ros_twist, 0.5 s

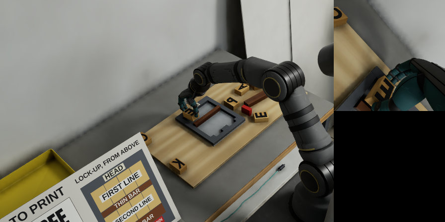R 597 -24 62, -15 -1 -99, 99 1 -15, 45, tips 13 8 105, 18 66 105, 3 66 105. Base. Camera -239 719 1082, 59 -45 -67, -67 -74 -9

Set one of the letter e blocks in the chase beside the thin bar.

twist: {linear: {x: 0.000, y: 0.005, z: -0.025}, angular: {x: 0.00, y: 0.00, z: 0.00}}
gripper: {position: 0.030}
thumb: {thumb_x: 0.000, thumb_y: 0.000, thumb_z: 0.000}
index: {index_x: 0.000, index_y: 0.000, index_z: 0.000}
middle: {middle_x: 0.000, middle_y: 0.000, middle_z: 0.000}
cmd_vel: {linear: {x: 0.000, y: 0.000}, angular: {z: 0.000}}
